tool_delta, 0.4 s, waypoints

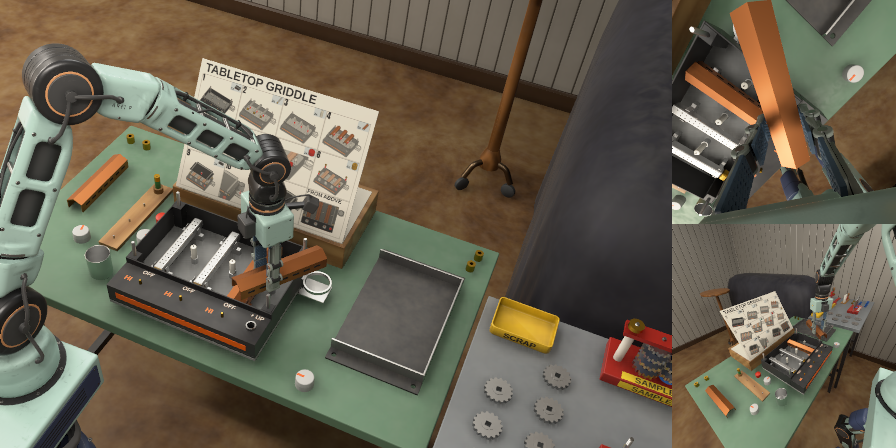R -53 1068 946, 0 100 0, 52 0 -86, 40. Base. Camera 1241, 5 70 71, 100 -8 0

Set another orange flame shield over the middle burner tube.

R456379512501500445495
